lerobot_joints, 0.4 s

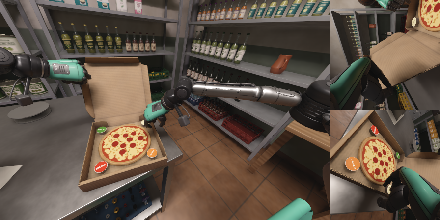R joints 116 58 -106 114 93 -49 -29, 515 -133 920, 29 -17 -94, 21 97 -11, 19, tips 15 23 124, 15 70 125, 6 43 74, -9 40 66, -21 39 59. L joints 76 29 -33 74 84 -62 -90, 717 122 1062, 79 -18 -59, 14 98 -12, 1, tips 16 -21 124, 20 -30 116, 7 -45 63, -10 -43 55, -22 -42 51. Torso joints 196. Base. Head -20 25. Camera 169 -32 1260, 76 -31 -57, -34 -94 6
{"right_j1.pos": 116.0, "right_j2.pos": 58.0, "right_j3.pos": -105.8, "right_j4.pos": 114.3, "right_j5.pos": 93.3, "right_j6.pos": -49.2, "right_j7.pos": -28.8, "right_grip.pos": 20, "right_thumb_x.pos": 14.8, "right_thumb_y.pos": 22.6, "right_thumb_z.pos": 124.4, "right_index_x.pos": 15.2, "right_index_y.pos": 70.5, "right_index_z.pos": 125.1, "right_middle_x.pos": 6.3, "right_middle_y.pos": 43.3, "right_middle_z.pos": 74.2, "right_ring_x.pos": -9.5, "right_ring_y.pos": 40.1, "right_ring_z.pos": 66.2, "right_little_x.pos": -21.1, "right_little_y.pos": 39.3, "right_little_z.pos": 59.4, "left_j1.pos": 75.8, "left_j2.pos": 29.3, "left_j3.pos": -33.4, "left_j4.pos": 74.1, "left_j5.pos": 84.1, "left_j6.pos": -62.5, "left_j7.pos": -90.4, "left_grip.pos": 1, "left_thumb_x.pos": 15.6, "left_thumb_y.pos": -21.3, "left_thumb_z.pos": 123.9, "left_index_x.pos": 20.5, "left_index_y.pos": -30.5, "left_index_z.pos": 116.2, "left_middle_x.pos": 6.7, "left_middle_y.pos": -44.6, "left_middle_z.pos": 62.9, "left_ring_x.pos": -9.8, "left_ring_y.pos": -43.5, "left_ring_z.pos": 55.4, "left_little_x.pos": -21.9, "left_little_y.pos": -41.9, "left_little_z.pos": 50.7, "t1.pos": 196.3, "forward.pos": 0.0, "left.pos": 0.0, "turn_left.pos": 0.0, "pan.pos": -20.0, "tilt.pos": 25.1}

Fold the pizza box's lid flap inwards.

{"right_j1.pos": 116.2, "right_j2.pos": 57.8, "right_j3.pos": -105.8, "right_j4.pos": 114.3, "right_j5.pos": 93.5, "right_j6.pos": -49.6, "right_j7.pos": -28.6, "right_grip.pos": 19, "right_thumb_x.pos": 14.8, "right_thumb_y.pos": 24.6, "right_thumb_z.pos": 124.4, "right_index_x.pos": 15.0, "right_index_y.pos": 70.5, "right_index_z.pos": 125.0, "right_middle_x.pos": 6.2, "right_middle_y.pos": 43.2, "right_middle_z.pos": 74.3, "right_ring_x.pos": -9.5, "right_ring_y.pos": 40.1, "right_ring_z.pos": 66.3, "right_little_x.pos": -20.9, "right_little_y.pos": 38.9, "right_little_z.pos": 59.2, "left_j1.pos": 76.0, "left_j2.pos": 29.4, "left_j3.pos": -33.5, "left_j4.pos": 74.3, "left_j5.pos": 83.9, "left_j6.pos": -62.7, "left_j7.pos": -90.2, "left_grip.pos": 0, "left_thumb_x.pos": 20.1, "left_thumb_y.pos": -58.5, "left_thumb_z.pos": 110.7, "left_index_x.pos": 25.5, "left_index_y.pos": -8.7, "left_index_z.pos": 95.4, "left_middle_x.pos": 6.7, "left_middle_y.pos": -44.2, "left_middle_z.pos": 63.3, "left_ring_x.pos": -9.9, "left_ring_y.pos": -43.7, "left_ring_z.pos": 55.2, "left_little_x.pos": -21.6, "left_little_y.pos": -41.9, "left_little_z.pos": 50.7, "t1.pos": 195.3, "forward.pos": 0.0, "left.pos": 0.2, "turn_left.pos": 0.0, "pan.pos": -20.0, "tilt.pos": 25.1}
